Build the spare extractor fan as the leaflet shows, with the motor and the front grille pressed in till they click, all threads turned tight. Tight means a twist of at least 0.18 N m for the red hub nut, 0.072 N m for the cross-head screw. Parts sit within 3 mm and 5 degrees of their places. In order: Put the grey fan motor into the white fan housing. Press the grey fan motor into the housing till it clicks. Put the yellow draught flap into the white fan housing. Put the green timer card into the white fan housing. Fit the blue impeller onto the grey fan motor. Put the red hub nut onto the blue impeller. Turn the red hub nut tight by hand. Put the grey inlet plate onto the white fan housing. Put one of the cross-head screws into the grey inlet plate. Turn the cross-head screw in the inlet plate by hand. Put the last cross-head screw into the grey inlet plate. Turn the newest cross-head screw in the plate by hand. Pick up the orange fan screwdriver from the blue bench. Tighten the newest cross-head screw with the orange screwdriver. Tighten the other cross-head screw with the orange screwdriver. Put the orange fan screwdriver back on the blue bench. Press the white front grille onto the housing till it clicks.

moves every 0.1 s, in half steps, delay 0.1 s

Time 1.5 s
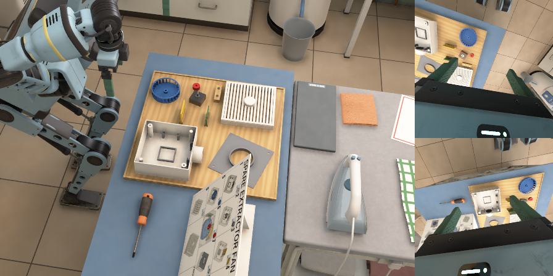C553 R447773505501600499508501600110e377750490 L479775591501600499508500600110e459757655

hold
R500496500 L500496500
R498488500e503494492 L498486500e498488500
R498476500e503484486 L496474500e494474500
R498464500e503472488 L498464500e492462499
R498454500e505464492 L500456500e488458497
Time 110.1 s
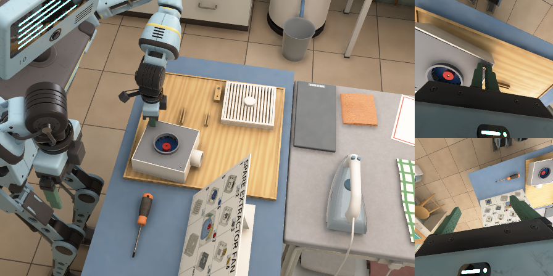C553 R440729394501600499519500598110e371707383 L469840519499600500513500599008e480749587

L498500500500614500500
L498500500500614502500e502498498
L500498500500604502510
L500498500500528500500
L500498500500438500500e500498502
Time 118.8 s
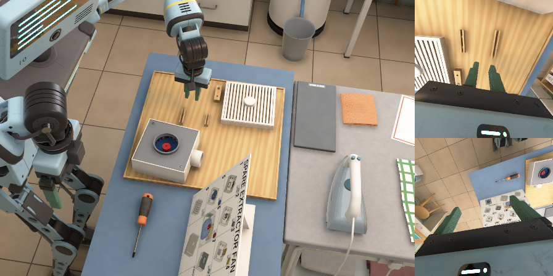C553 R440729393501600499519500598110e371707383 L501840549500600500402500518024e467758613

L543508540502398498500
L541510539502396498500
L543510540502398498500
L541510539500400500500e502502498
L541510537500400500500
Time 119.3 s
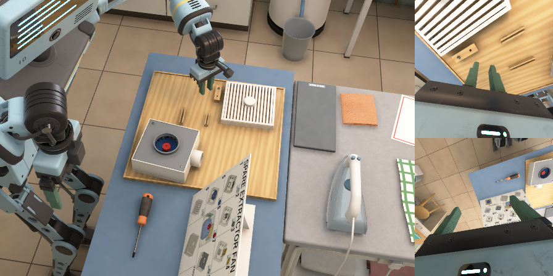C553 R440729393501600499519500598110e371707383 L513843560500600500429500429024e466762615

L539510535502404498500
L535512533502414498500
L526510524500434498500
L517508515500458500500
L507504509500480500500
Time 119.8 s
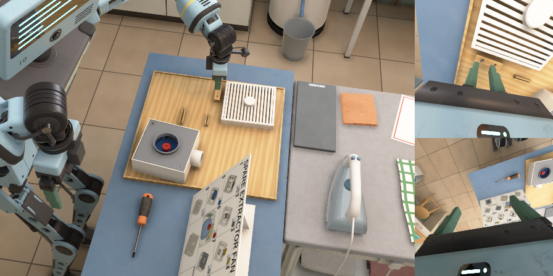C553 R440729394501600499519500598110e371707383 L522846570500600500503500400024e466764615

hold
hold
hold
hold
L498522500e507500493
L498540500502500500476e511510489
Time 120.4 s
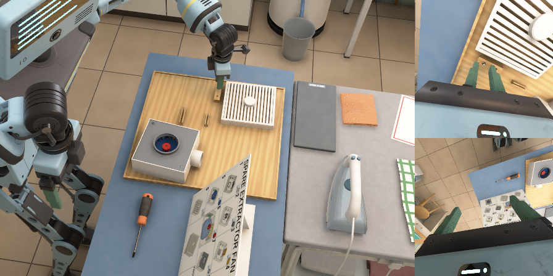C553 R440729394501600499519501598110e371707383 L523846571500600500512500401024e466764615

L498532500e509508491
L500512500e502504498
hold
hold
hold
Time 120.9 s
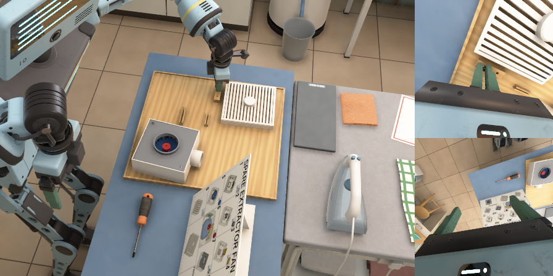C553 R440729393501600499519500598110e371708383 L523851570500600500512500401008e468765613

hold
L500492500
L500478500
L500468498
L498466494500498500500
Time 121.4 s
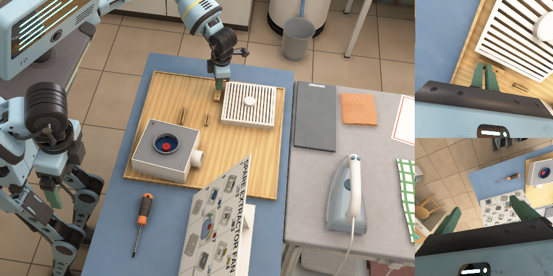C553 R440729394501600499519501598110e371708383 L523849570500600500512500401008e467764614

L492462477500492500500
L485456457500486500500
L478464430500480500500
L471476411500472500500e527478460
L466486403500468502500e532478450
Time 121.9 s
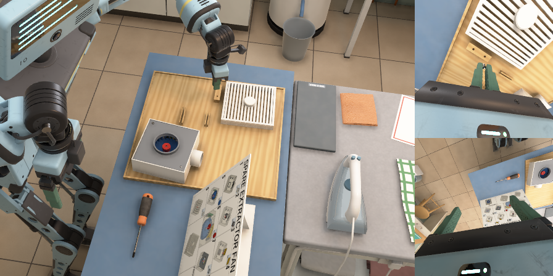C553 R440729394501600499519501598110e371708383 L519839559500600500525500403008e468760612

L466486401500468502500
L466488401500468500500
L466488399500468500500
L466486401500468500500
L466488399500466500500e528480426
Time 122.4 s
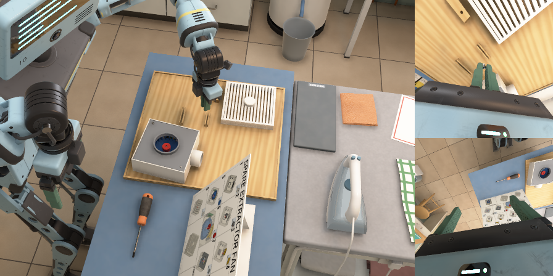C553 R440729394501600499519501598110e371707383 L510835532500600501552501415008e477755598

L466490399500466500500
L466490401500468500500
L466492399500466500500
L466496399500466500500
L466496397500468500500
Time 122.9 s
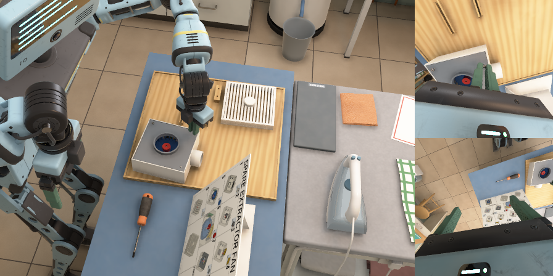C553 R440729394501600499519501598110e371708383 L501833504499600501576501435008e484752576

L466496399500468500500e503492408
L469502409498470498500
L474508424498474498500
L482512450500482500500
L490510471500490500500
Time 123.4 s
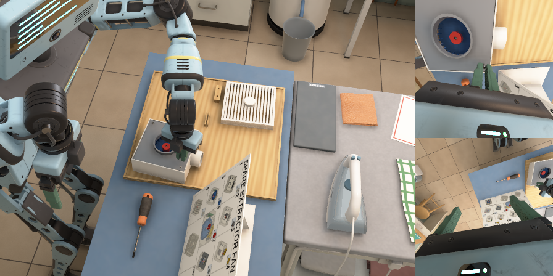C553 R440729393501600499519501598110e371707383 L493833480500600501591501458008e485751553

L495508488
hold
hold
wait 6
L502508500
L504516500
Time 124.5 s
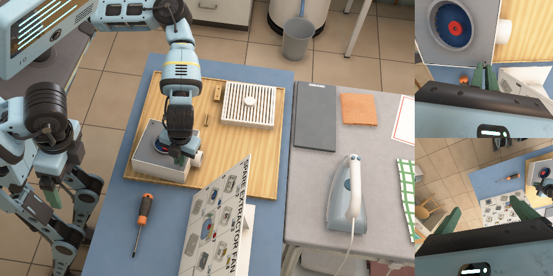C553 R440729394501600499519500598110e371707383 L492835478500600501592501460008e485752549

L504518500
L502514500
L500508498
hold
L500500500
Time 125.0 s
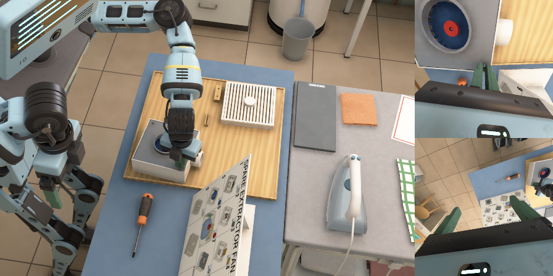C553 R440729394501600499519500598110e371707383 L493838478500600501592501460008e485754548

hold
hold
L500502500498550500500
L500504502498600500500
L500506502500618500500
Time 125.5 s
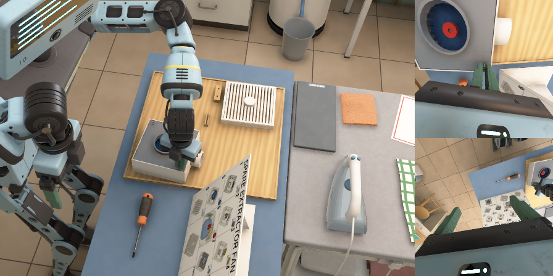C553 R440729393501600499519500598110e371707383 L493838478500600500585500448008e485755549

L500504500500618500500
L500504500500620500500e502510500
L500504500500620500500
L500504498500620502500
L500504498500620502500
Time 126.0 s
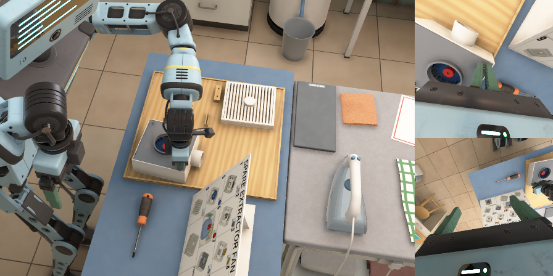C553 R440729394501600499519500598110e371707383 L493839478501600501492501400008e486759550

L500504498498618502500
L500504498498620502500e502510504
L500504498498622500500
L500504498498620500500
L500504498500620502500
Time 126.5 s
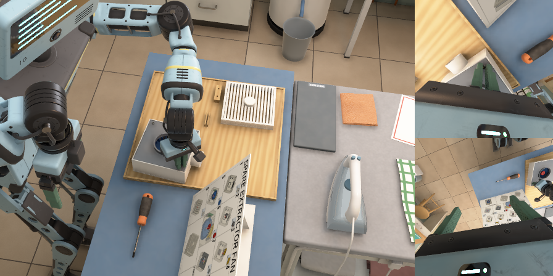C553 R440729394501600499519501598110e371707383 L493839478501600500407501464008e487762551

L498504496500618502500
L498504496498618502500e500504498
L498504498498616502500
L498504498500614502500
L496504498500614502500
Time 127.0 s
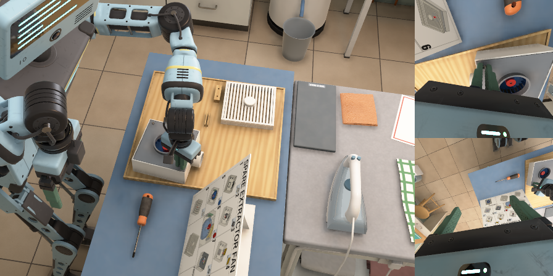C553 R440729394501600499519501598110e371707383 L493839478501600500425501566008e487764552

L496504498500614502500
L496504500500614502500
L498504500500614502500
L498504500500614502500e500504500
L498504502500616502500
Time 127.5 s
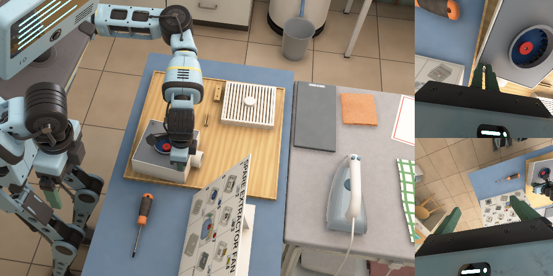C553 R440729393501600499519500598110e371707383 L493839478500600500521500598008e487767553

L498504502500614500500
L498504502500564500510
L498502502502472500500
L500500500500410500500e500490498
L500498500500388500500
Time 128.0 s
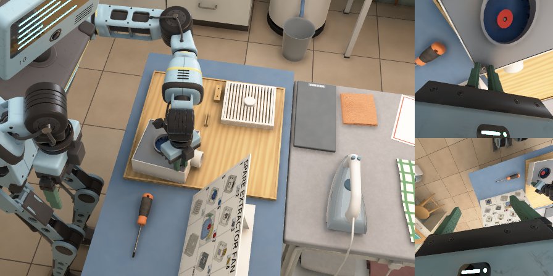C553 R440729394501600499519501598110e371707383 L493839478500600500572500569018e487768553

L498500500500386500500
L500498500500384500500
L500500500500386500500
L502500500502386500500e498490496
L500500500502384500500
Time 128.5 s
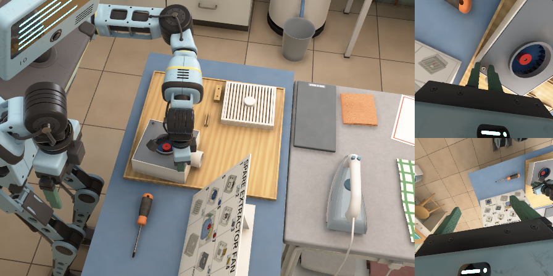C553 R440729394501600499519500598110e371708383 L493839478500600499476501597018e487766553

L500500500500386498500
L498502500500388500500
L500500500500386500500e498488496
L500500500500384500500
L500498500500386498500
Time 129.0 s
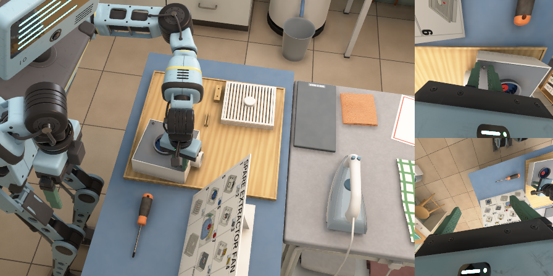C553 R440729394501600499519501598110e371707383 L493839478500600500403500525018e487763552

L500500500502386500500
L500500500502384500500
L500500500500382500500e498486496
L500500500500378498500
L500500500502378498500
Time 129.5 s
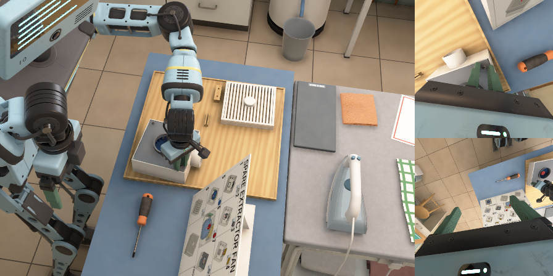C553 R440729393501600499519500598110e371707383 L493839478500600500432500427018e486761551

L500500500500380500500
L500500500500380500500
L500500502502380500500e496484494
L500500500502380500500
L500500498500380498500
